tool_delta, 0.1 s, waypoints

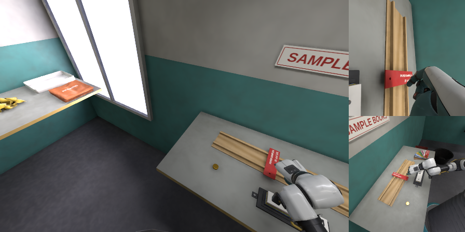R 467 571 277, 54 84 10, -17 -1 99, 47, tips 15 5 124, 15 89 125, 6 44 74, -10 40 65, -21 39 59. Base. Camera 662, 0 64 77, 100 0 0

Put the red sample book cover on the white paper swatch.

R490531507484502476501t500500500i500500500m500500499r500500499l500500499 B500500500
